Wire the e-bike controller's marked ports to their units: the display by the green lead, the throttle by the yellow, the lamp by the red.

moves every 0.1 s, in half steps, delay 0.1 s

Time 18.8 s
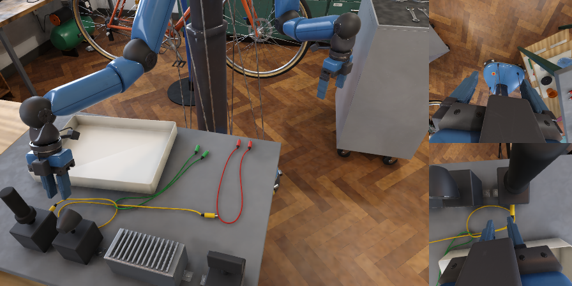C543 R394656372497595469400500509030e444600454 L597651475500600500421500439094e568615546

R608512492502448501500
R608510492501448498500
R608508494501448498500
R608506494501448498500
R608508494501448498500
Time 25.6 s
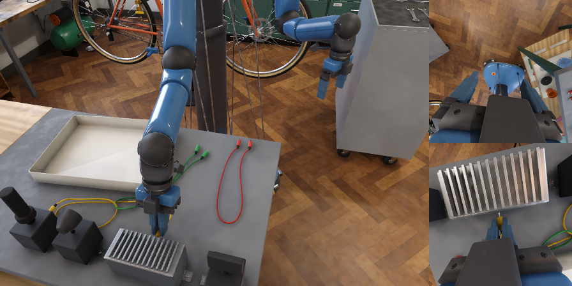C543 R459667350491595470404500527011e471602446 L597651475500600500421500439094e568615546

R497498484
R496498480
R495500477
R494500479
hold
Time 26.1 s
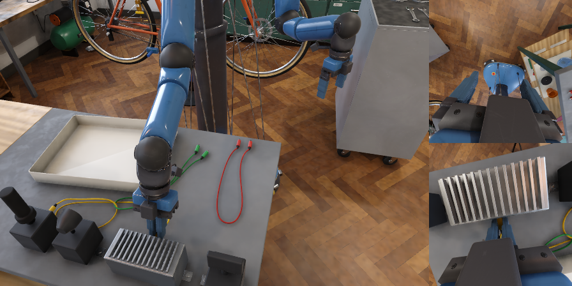C543 R458667347492595472404500527011e470598442 L597651476500600500421500439094e568615546

hold
R499500491
R499500496
R502500501
R503500505
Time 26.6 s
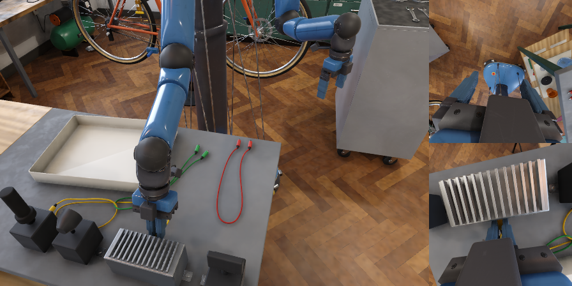C543 R458667347492595471404500527011e470599442 L597651475500600500421500439094e568615546

hold
hold
hold
R503498505501500498519
hold
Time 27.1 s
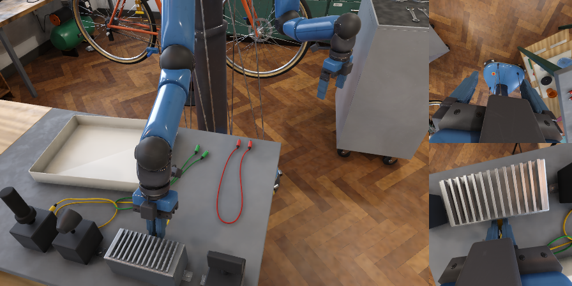C543 R458667347491595470404500527011e471600444 L597651475500600500421500439094e568615545

hold
hold
hold
hold
R500500500
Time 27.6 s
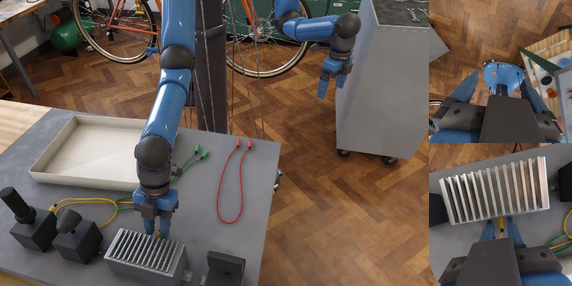C543 R458667348492595470404501527030e471600444 L597651475500600500421500439094e568615546

hold
R499490502
R501468509
R511452525500490500500
R524448542502474501500
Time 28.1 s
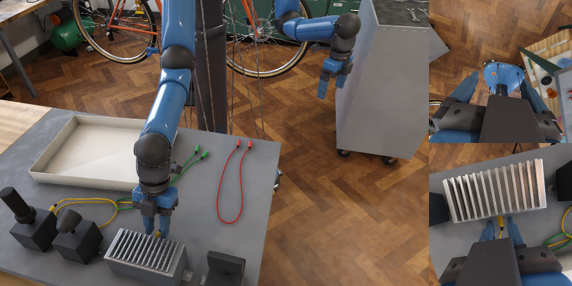C543 R458664348492595470404501527030e471601446 L597651475500600500421500439094e568615546

R533462553502456501500
R538484557502444501500
R542502558504438499500
R544508557504434499500
R544510559504434501500
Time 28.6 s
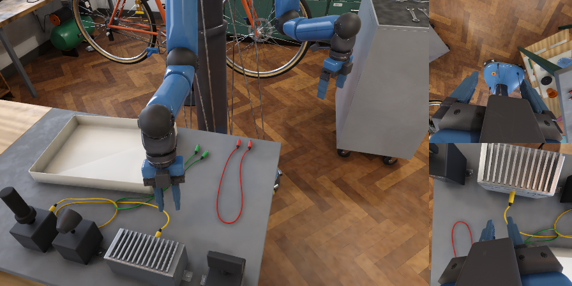C543 R467656362504596471401500486030e472608459 L597651475500600500421500439094e568615546

R543508561504434501500
R541506560504434501500
R541506560504434501500
R540508562502434501500
R540508562501434503500
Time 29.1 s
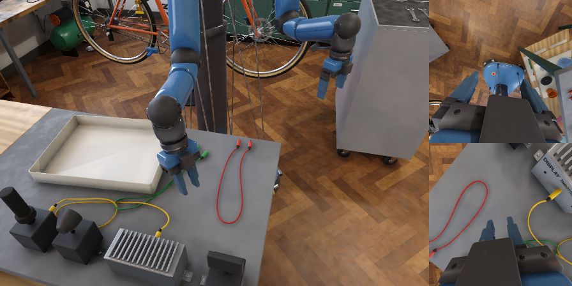C543 R479659379518597481429500430030e474612469 L597651475500600500421500439094e568615546

R539508560503436503500
R539506560503436503500
R538506561501434503500
R537506561501434503500
R537508561501434503500
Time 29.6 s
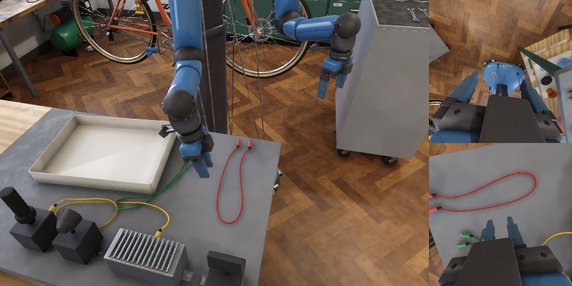C543 R490661396523597496484500401030e476615477 L597651475500600500421500439094e568615546

R537508561499436502500
R537506561499436502500
R537506561499434504500
R535506558499434504500
R535506560499436502500
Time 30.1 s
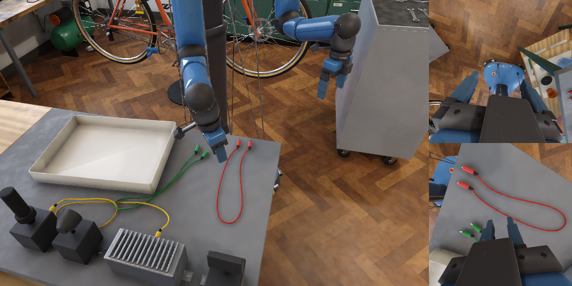C543 R500663413518598508545499411030e477616486 L597651475500600500421500439094e568615546

R535506560499436502500
R535508558499434502500
R534508556497436501500
R533506553497440501500
R528504547498448499500
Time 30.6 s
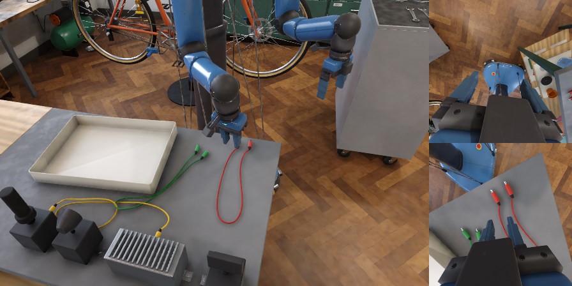C543 R509665429508599515589500454030e476617494 L597651475500600500421500439094e568615546

R520502534498462499500
R512502521500478500500
hold
R502500501501498498500
R500500500
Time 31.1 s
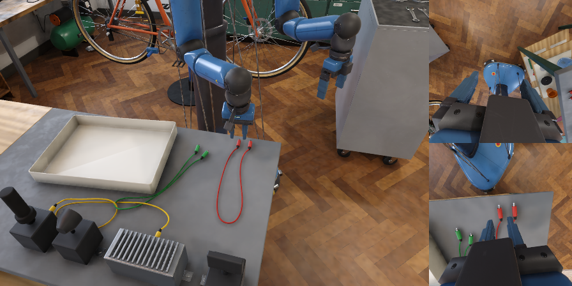C543 R514665437502599515599500483030e475617498 L597651475500600500421500439094e568615546

hold
R499506502504502499500
R500516506511506499500
R501528509516508497500
R501540511520508496500
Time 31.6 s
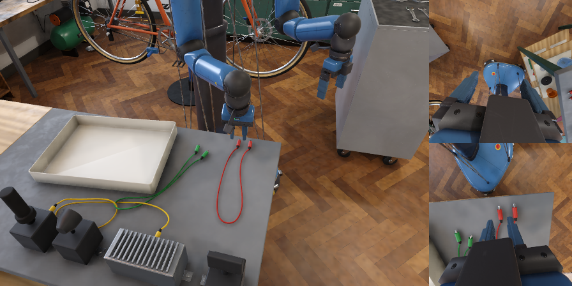C543 R514667438504598519598500481030e475617497 L597651475500600500421500439094e568615546

R501544509518508498500
R501538504
R500524500
hold
hold
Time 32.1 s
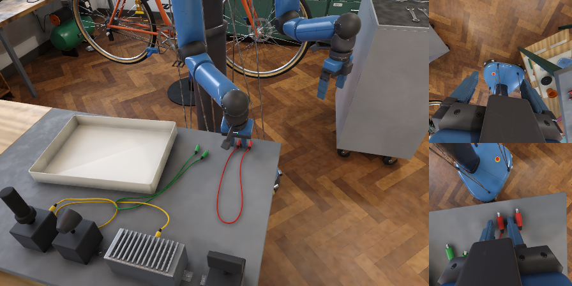C543 R514677439507595530597501477030e477617494 L597651475500600500421500439094e568615546

R500500500500500500470
hold
hold
hold
hold
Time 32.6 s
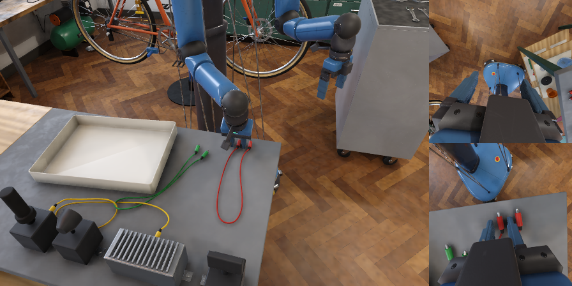C543 R514677439507595530597500477030e477617494 L597651475500600500421500439094e568615546

hold
hold
hold
hold
hold
hold
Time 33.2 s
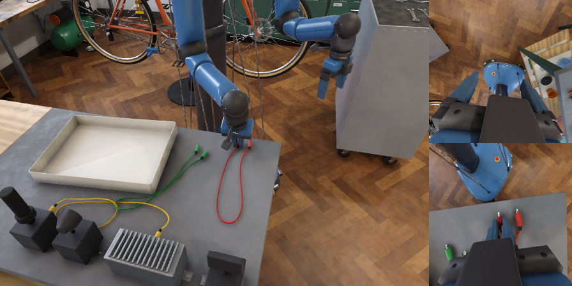C543 R514677439507595530597500477011e477617494 L597651475500600500421500439094e568615546

hold
R494484494496504501500
R486466485491510501500
R476446471486522504500
R468434458483534507500
R460448451489548507500
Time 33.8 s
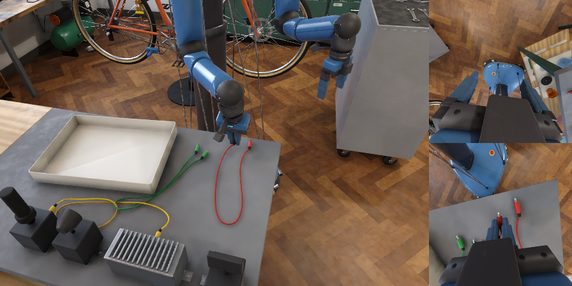C543 R510668434508597521594500465011e476617496 L597651475500600500421500439094e568615546

R456470447495558503500
R457486446499562502500
R457496446502562501500
R457500446503564499500
R459498446501564498500
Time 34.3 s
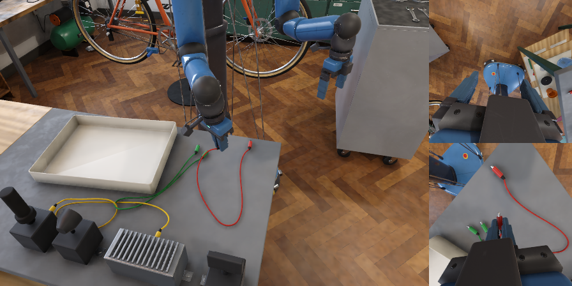C543 R499662419516598512560500420011e477617491 L597651475500600500421500439094e568615546

R458500448501562498500
R456500447501562498500
R456500447499564497500
R456500447499564497500
R456500447499562497500
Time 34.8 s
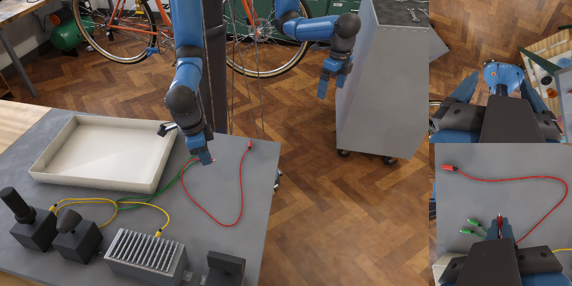C543 R487662405523597501503500400011e476616484 L597651475500600500421500439094e568615546

R455498445499562497500
R455498447498564499500
R455498447498564499500
R455500447499562497500
R453500446499562497500
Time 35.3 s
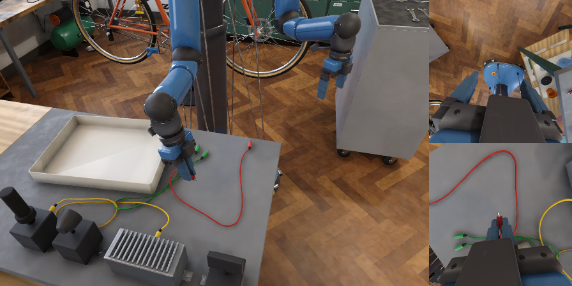C543 R475662390521597487446500416011e473615477 L597651475500600500421500439094e568615546

R453500446496564499500
R453498446496564499500
R452498448496564499500
R452500448496564499500
R452500448497562501500
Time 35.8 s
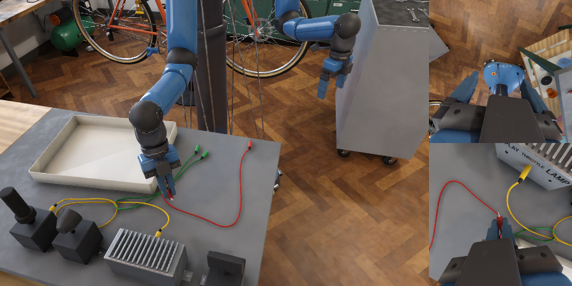C543 R462662375511596474407500462011e470612469 L597651475500600500421500439094e568615546

R451498450497562501500
R453498452496560501500
R458500456496556501500
R467498466497544501500
R478498478498530499500
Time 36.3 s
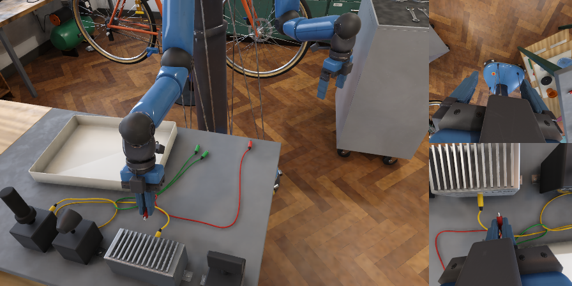C543 R449663361495595470401500517011e468608458 L597651475500600500421500439094e568615546

R489498490498516499500
hold
hold
hold
R500500500
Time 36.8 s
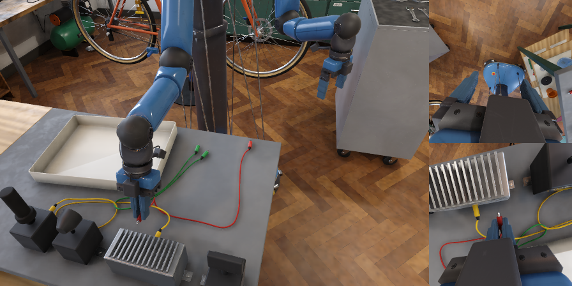C543 R447662359492595470404500527011e467607455 L597651475500600500421500439094e568615546

R501502498
R499514491
R495524484
R492522478
R493514477
R494508479
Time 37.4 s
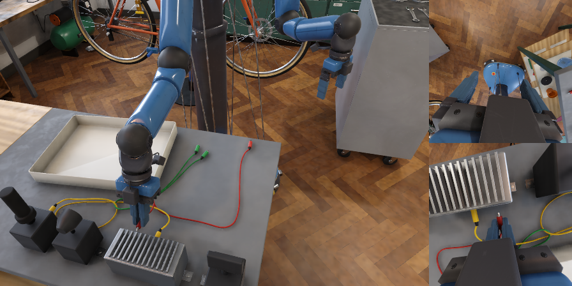C543 R446666356492595470404500527011e467605452 L597651475500600500421500439094e568615546

R495502484
R496498486
R497498484
R494498479
R495498477
